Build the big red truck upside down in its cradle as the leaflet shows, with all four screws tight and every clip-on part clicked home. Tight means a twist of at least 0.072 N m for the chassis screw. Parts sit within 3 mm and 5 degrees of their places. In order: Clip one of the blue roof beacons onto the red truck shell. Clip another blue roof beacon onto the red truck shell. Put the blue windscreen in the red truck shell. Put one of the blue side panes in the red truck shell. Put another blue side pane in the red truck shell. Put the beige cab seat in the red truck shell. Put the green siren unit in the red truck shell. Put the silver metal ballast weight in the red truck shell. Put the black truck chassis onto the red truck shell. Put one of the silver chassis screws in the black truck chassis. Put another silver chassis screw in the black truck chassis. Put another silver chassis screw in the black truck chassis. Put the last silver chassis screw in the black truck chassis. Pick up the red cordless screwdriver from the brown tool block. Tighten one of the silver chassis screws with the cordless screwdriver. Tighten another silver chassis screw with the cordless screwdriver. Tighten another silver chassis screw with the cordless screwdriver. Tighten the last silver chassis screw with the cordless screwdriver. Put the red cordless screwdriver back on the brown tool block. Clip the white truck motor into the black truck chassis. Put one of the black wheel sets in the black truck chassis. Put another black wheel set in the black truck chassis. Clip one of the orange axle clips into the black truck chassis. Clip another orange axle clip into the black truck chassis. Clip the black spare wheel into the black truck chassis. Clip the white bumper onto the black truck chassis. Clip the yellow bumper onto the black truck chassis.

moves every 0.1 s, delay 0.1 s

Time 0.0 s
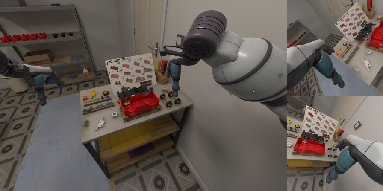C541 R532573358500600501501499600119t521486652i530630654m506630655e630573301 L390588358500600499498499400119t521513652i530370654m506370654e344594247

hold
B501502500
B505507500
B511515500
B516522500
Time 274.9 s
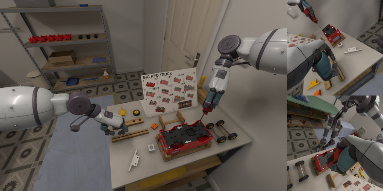C541 R581597352500600500443500418038t520527653i534582655m509590655e649521285 L464637331501600500401500490003t524459634i527424636m509446593e344548278

R501504500500501501500
hold
R500505500
R500505500499501500500
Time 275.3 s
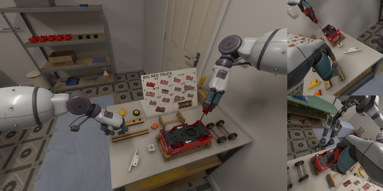C541 R581597352499600500442500419038t521527653i534582655m509590655e649522285 L464636331500600500401500490003t524459634i527424636m509446593e344548278

hold
R501504501500501500500t505533490
R501504501500501500500
hold
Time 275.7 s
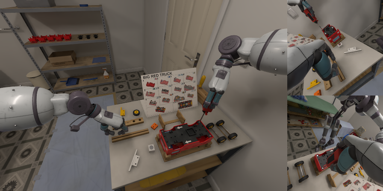C541 R581597352500600500441500419038t521527653i534582655m509589655e649522285 L464637331501600500401500490003t524459634i527424636m509446593e344548278

R501505500
R500505500500501500500
hold
R501504500
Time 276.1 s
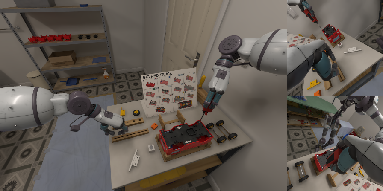C541 R581597352500600500440500420038t522527653i534582655m509589655e649522285 L464636331501600500401501490003t524459634i527424636m509446593e344548278

R501504500499501500500
R501505500
hold
R501505500500501500500
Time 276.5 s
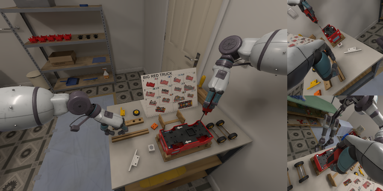C541 R581597352500600500439500421038t522527653i534582655m509589655e649522284 L464636331500600500401500490003t524459634i527424636m509446593e344548278

hold
hold
hold
hold
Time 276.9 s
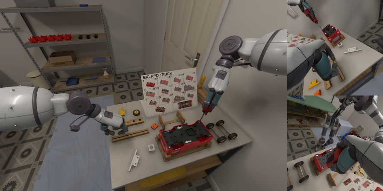C541 R581597352500600500439500421038t522527653i534582655m509589655e649522284 L464636331501600500401500490003t524459634i527424636m509446593e344548278

hold
hold
hold
hold
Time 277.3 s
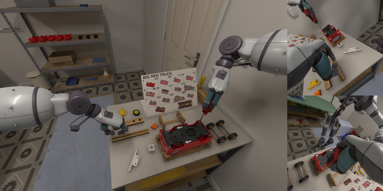C541 R581597352500600500439500421038t522527653i534582655m509589655e649522284 L464636331501600500401500490003t524459634i527424636m509446593e344548278

R501504500499501501500
hold
R501505500500501500500
R501505500500501500500
